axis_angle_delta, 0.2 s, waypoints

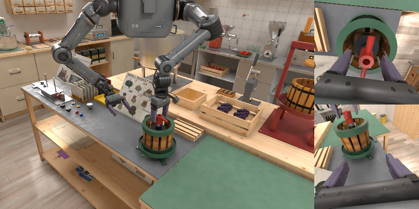R 220 -164 174, 80 46 -38, 49 -87 0, 94. L 411 14 231, -1 -1 -100, 52 -85 0, 74. Base. Camera 1358 -256 817, -86 23 -46, 23 97 5

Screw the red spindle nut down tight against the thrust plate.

right position: 0.0 0.0 0.0; rotation: 0.72 -0.69 0.08 0.1
left position: 0.0 0.0 0.1; rotation: 0.04 0.06 1.00 0.2; gripper: 9.4
base: 0.0 0.0 0.0
